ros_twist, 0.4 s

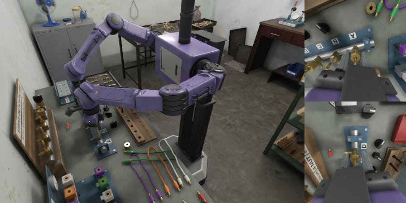R 585 -131 937, 0 0 -100, -98 -18 0, 37. L 583 108 937, 0 0 -100, 45 89 0, 36. Base. Camera 634 740 1548, -37 -70 -61, -88 48 -1

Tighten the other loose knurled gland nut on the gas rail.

right_twist: {linear: {x: 0.000, y: 0.001, z: -0.001}, angular: {x: 0.00, y: 0.00, z: 2.07}}
right_gripper: {position: 0.037}
left_twist: {linear: {x: -0.002, y: 0.001, z: 0.000}, angular: {x: 0.00, y: 0.00, z: 1.95}}
left_gripper: {position: 0.036}
cmd_vel: {linear: {x: 0.000, y: 0.000}, angular: {z: 0.000}}
